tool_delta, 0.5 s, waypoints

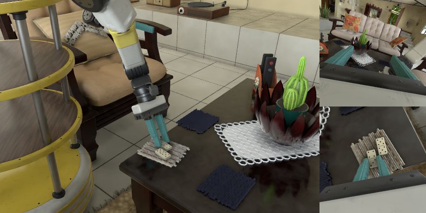R 12 564 780, 33 87 -37, -74 0 -67, 25. L -68 278 1090, 80 7 -60, -59 -9 -80, 110. Camera 588, 0 49 87, 100 -1 0

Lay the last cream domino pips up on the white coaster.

R500500500500500500518 L500500500
